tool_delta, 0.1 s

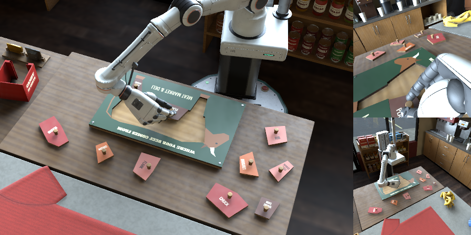R -15 1440 1204, 67 66 34, 47 -2 -88, 6, tips 21 47 177, 23 83 179, 9 64 89, -14 61 79, -31 59 72. Base. Camera 1487, 1 78 63, 100 -1 0

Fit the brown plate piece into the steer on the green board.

R514505483499500501503t501498500i500501500m500500500r500500500l501500500
